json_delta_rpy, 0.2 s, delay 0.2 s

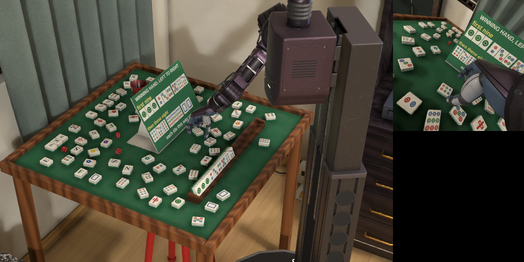R 293 -287 72, 13 19 -97, 90 -44 3, 31, tips 13 9 105, 12 69 105, 5 36 62, -8 33 55, -18 33 50. Base. Camera 475 1558 1367, -8 -82 -57, -100 10 0

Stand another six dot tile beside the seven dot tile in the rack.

{"arm": {"position": {"x": 0.2, "y": -0.2, "z": -1.0}, "rotation": {"roll": 0.2, "pitch": -0.1, "yaw": 0.0}}}
